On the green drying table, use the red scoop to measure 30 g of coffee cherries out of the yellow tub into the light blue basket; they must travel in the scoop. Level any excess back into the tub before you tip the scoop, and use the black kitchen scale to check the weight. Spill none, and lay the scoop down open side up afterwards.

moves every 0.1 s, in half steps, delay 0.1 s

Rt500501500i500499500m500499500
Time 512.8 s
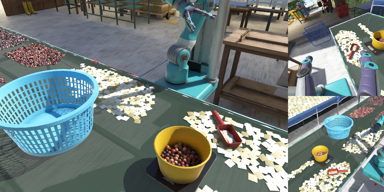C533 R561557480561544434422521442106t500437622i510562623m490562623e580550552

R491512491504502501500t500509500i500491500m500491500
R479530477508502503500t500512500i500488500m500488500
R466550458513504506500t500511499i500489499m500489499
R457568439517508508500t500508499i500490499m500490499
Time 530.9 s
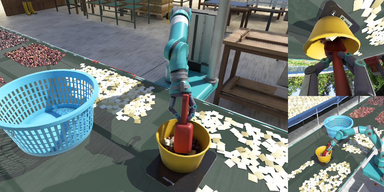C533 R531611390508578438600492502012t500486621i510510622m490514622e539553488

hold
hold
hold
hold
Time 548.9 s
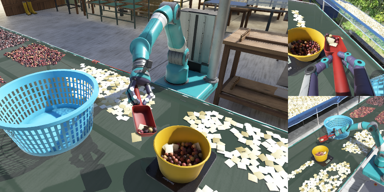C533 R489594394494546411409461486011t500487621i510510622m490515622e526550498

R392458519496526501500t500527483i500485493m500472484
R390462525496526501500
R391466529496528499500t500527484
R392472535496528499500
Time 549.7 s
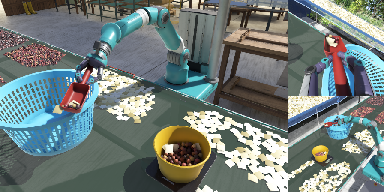C533 R443582408462542418410463523011t500487621i510510622m490515622e513555499

R396496554497528496500
R399502558497530496500
R401508562497530496500
R406518563497528494500
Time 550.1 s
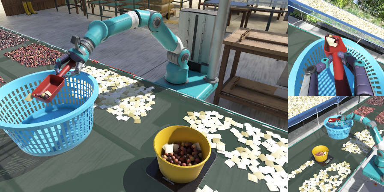C533 R422582420447541426416466542011t500487621i510510622m490515622e505560500

R414530562499526492500
R443546544500516486500
R477552523501508480500
R495536509502502484500
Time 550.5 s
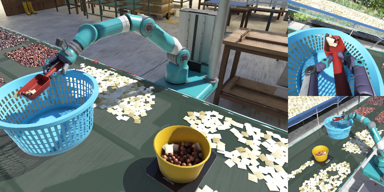C533 R409591429443547433418475552011t500487621i510510622m490515622e498565501

R500514502
hold
hold
R500500500503498504500
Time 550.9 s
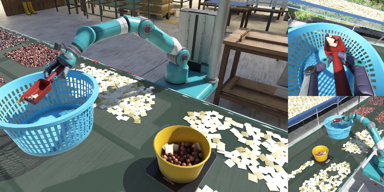C533 R409593430444549433418477552011t500487621i510510622m490515622e498566501

R500500500515488518500
R500500500529474536500
R502500498543460553500
R500500500553454563500
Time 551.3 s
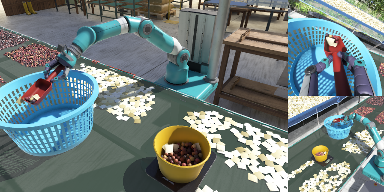C533 R409593430444549433419450531011t500487621i510510622m490515622e498566501

R500500500558450567500
R500498500558450567500
R500498500553454563500
R500500500548458558500
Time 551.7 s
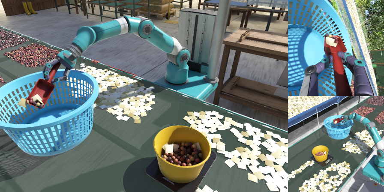C533 R409593430444549434450416480011t500487621i510510622m490515622e498566501

R500500500541462551500
R500500500538466543500
R500500500533472538500
R500500500529474534500
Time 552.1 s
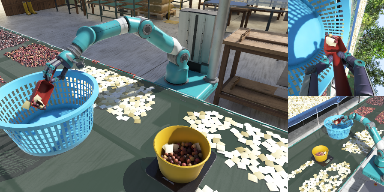C533 R409593430444550434487416448011t500487621i510510622m490515622e498566501

R500498500524478531500
R500500502522480527500
R500500500519482524500
R500500500517486520500
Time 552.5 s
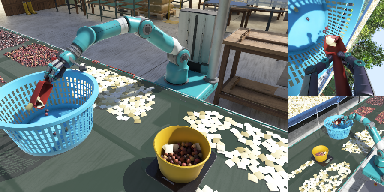C533 R409593430444549433512425435011t500487621i510510622m490515622e498566501

R500500500510492511500
hold
hold
R500500500500500500500
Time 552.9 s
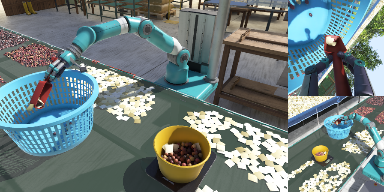C533 R409593430444549433518429432011t500487621i510510622m490515622e498566501

hold
hold
hold
hold
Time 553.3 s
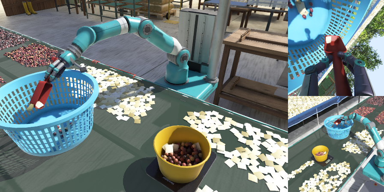C533 R409593430444549433518429432011t500487621i510510622m490515622e498566501

hold
hold
hold
hold
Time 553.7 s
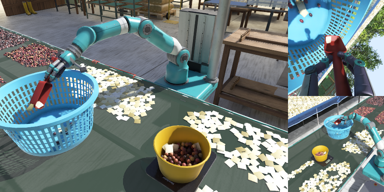C533 R409593430444549433518429432011t500487621i510510622m490515622e498566501

hold
hold
R513476490486508490500
R529452478472516475500
